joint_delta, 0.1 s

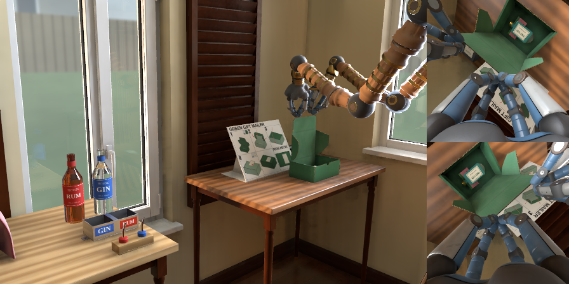R joints -15 30 22 93 12 -108 -11, 778 -155 339, 24 35 -91, 95 11 29, 6, tips 0 -12 180, 13 2 178, -2 13 181, -11 0 181. L joints -21 31 9 88 12 -101 5, 779 -17 338, 23 -35 -91, -95 13 -29, 6, tips 0 12 180, 7 -2 176, -2 -14 181, -11 0 180. Torso joints 617. Base. Camera -478 1715 623, 72 -66 -21, -67 -74 1

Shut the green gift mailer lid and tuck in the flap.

R504504498473497526493494t500502499i498499500m499497498r504501498 L504505499473499524492494t500496497i500501500m499507496r507498496 B500500500
